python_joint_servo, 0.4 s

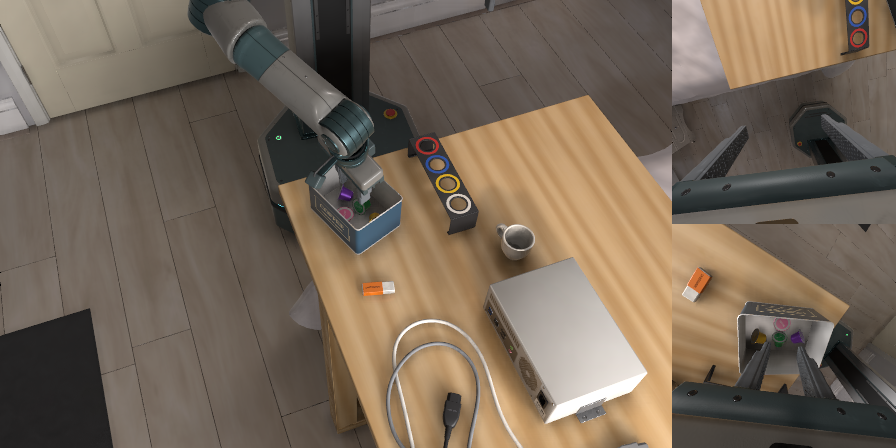R joints 95 16 -110 50 -61 88 -83, 730 -150 107, -25 12 -96, -89 -41 19, 46. L joints 107 57 -88 126 -72 98 -110, 464 281 261, 0 0 -100, 0 -100 0, 128. Torso joints 751. Camera 1527 -364 1187, -55 12 -83, 25 97 -3
right.servo_j([1.662, 0.280, -1.919, 0.873, -1.062, 1.540, -1.453])
right.gripper.move(0.046)
left.servo_j([1.875, 0.999, -1.530, 2.200, -1.263, 1.711, -1.914])
left.gripper.move(0.128)
torso.move(0.751)

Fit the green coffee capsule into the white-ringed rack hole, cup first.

right.servo_j([1.597, 0.265, -1.906, 0.812, -1.053, 1.526, -1.497])
left.servo_j([1.876, 0.999, -1.529, 2.200, -1.262, 1.711, -1.914])
